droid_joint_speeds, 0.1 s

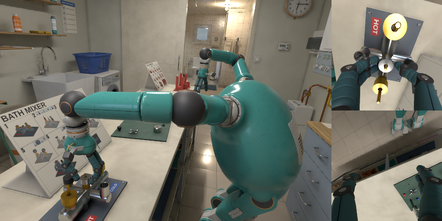R joints 138 93 -81 130 123 -96 -20, 345 -239 202, 0 -1 -100, 4 100 -1, 126, tips 0 -75 146, 12 74 147, -12 74 147. L joints 107 123 -94 83 -71 87 10, 327 660 95, -2 -3 -100, 88 48 -3, 34, tips 0 26 145, 12 -25 146, -12 -25 147. Torso joints 401. Base. Camera -151 974 501, 50 -80 -33, -84 -54 5

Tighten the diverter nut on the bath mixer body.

[0.00, 0.00, 0.00, 0.01, 0.00, 0.00, 0.00, 0.00, 0.000, 0.000, 0.000, 0.000, 0.000, 0.000, 0.000, 0.000, 0.000, -0.27, 0.06, 0.17, 0.02, 0.15, -0.13, 2.08, 0.73, 0.000, 0.000, 0.000, 0.000, 0.000, 0.000, 0.000, 0.000, 0.000, 0.000, 0.000, 0.000, 0.00]
